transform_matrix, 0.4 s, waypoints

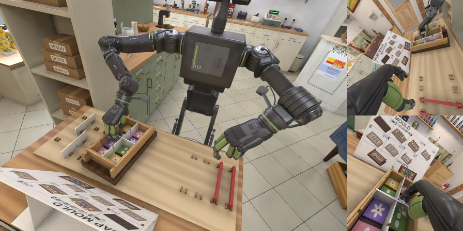R 508 -283 94, 15 7 -99, 97 -20 13, 14, tips 15 32 125, 24 61 125, 6 61 125, -10 40 66, -22 40 59. L 557 155 250, 0 0 -100, -47 88 0, 60, tips 15 -9 125, 24 -84 125, 6 -84 126, -10 -40 66, -21 -39 59. Base. Camera 926 52 647, -75 -18 -64, -31 95 10
right matrix: 0.188 0.971 0.149 0.508 0.977 -0.200 0.068 -0.283 0.096 0.132 -0.987 0.094; gripper: 0.014; thumb: 0.015 0.032 0.125; index: 0.024 0.061 0.125; middle: 0.006 0.061 0.125; ring: -0.010 0.040 0.066; little: -0.022 0.040 0.059
left matrix: -0.884 -0.467 0.001 0.557 -0.467 0.884 0.002 0.155 -0.002 0.002 -1.000 0.250; gripper: 0.060; thumb: 0.015 -0.009 0.125; index: 0.024 -0.084 0.125; middle: 0.006 -0.084 0.126; ring: -0.010 -0.040 0.066; little: -0.021 -0.039 0.059
base: 0.000 0.000 0.000

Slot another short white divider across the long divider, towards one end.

right matrix: 0.607 0.789 0.100 0.485 0.788 -0.613 0.050 -0.347 0.100 0.049 -0.994 0.125; gripper: 0.018; thumb: 0.015 0.030 0.125; index: 0.024 0.063 0.125; middle: 0.007 0.063 0.125; little: -0.021 0.040 0.058
left matrix: -0.884 -0.467 0.001 0.556 -0.467 0.884 0.003 0.155 -0.003 0.002 -1.000 0.250; gripper: 0.061; thumb: 0.015 -0.008 0.125; index: 0.023 -0.084 0.125; middle: 0.006 -0.085 0.125
